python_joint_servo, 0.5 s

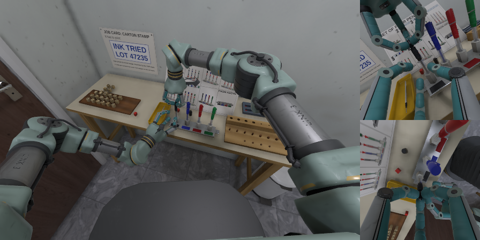R joints 94 3 -100 55 -112 100 49, 609 -9 137, 0 0 -100, -88 47 0, 7, tips 0 -10 132, 11 5 132, -10 6 132. L joints 72 28 -125 103 -33 -74 -117, 575 22 83, 82 -57 0, -57 -82 0, 36, tips 0 26 147, 22 -13 147, -22 -13 147. Torso joints 361. Base. Camera 106 -3 593, 66 -3 -75, -5 -100 0
right.servo_j([1.632, 0.055, -1.752, 0.961, -1.960, 1.750, 0.848])
right.gripper.move(0.007)
right.move_thumb(0.000, -0.010, 0.132)
right.move_index(0.011, 0.005, 0.132)
right.move_middle(-0.010, 0.006, 0.132)
left.servo_j([1.251, 0.496, -2.190, 1.789, -0.577, -1.298, -2.040])
left.gripper.move(0.036)
left.move_thumb(0.000, 0.026, 0.147)
left.move_index(0.022, -0.013, 0.147)
left.move_middle(-0.022, -0.013, 0.147)
torso.move(0.361)
base.move(0.000, 0.000, 0.000)

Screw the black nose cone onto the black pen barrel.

right.servo_j([1.591, 0.060, -1.653, 0.965, -2.089, 1.829, 2.182])
right.gripper.move(0.000)
right.move_thumb(0.000, -0.001, 0.125)
right.move_index(-0.004, -0.002, 0.120)
right.move_middle(0.005, -0.002, 0.119)
left.move_thumb(0.000, 0.025, 0.147)
